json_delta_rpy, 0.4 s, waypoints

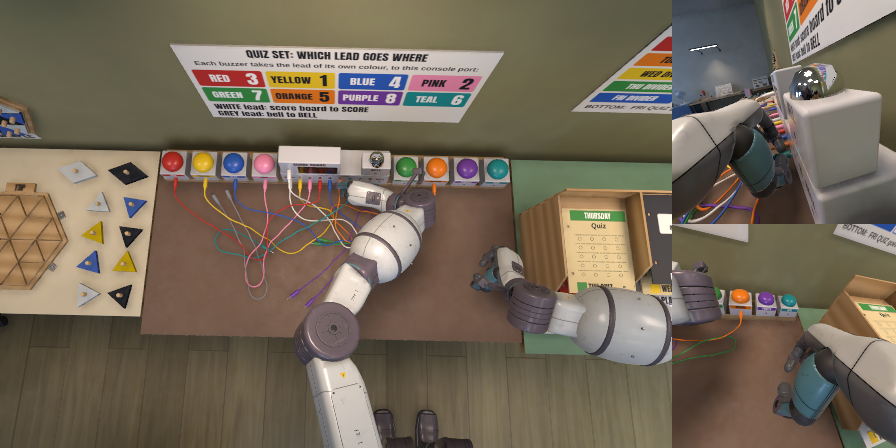R 659 -43 161, -6 28 -96, 84 -50 -20, 10, tips 24 37 133, 26 80 135, 9 54 92. L 919 298 56, 39 36 -85, 5 -93 -37, 0, tips 23 -45 134, 27 -69 137, 9 -55 79. Base. Camera 544 338 1236, 22 0 -98, 2 -100 1

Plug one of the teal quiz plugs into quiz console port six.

{"right": {"position": {"x": 0.6, "y": 0.0, "z": -0.6}, "rotation": {"roll": 0.0, "pitch": 0.1, "yaw": 0.0}, "thumb": {"thumb_x": 0.0, "thumb_y": -0.1, "thumb_z": 0.0}, "index": {"index_x": 0.0, "index_y": -0.2, "index_z": -0.6}, "middle": {"middle_x": 0.0, "middle_y": 0.5, "middle_z": -0.5}}, "left": {"position": {"x": 5.6, "y": -2.5, "z": -1.1}, "rotation": {"roll": 0.0, "pitch": -0.1, "yaw": 0.1}, "thumb": {"thumb_x": 5.0, "thumb_y": -19.7, "thumb_z": -10.9}, "index": {"index_x": 5.1, "index_y": 20.2, "index_z": -14.2}, "middle": {"middle_x": 0.0, "middle_y": 0.0, "middle_z": 0.1}}}
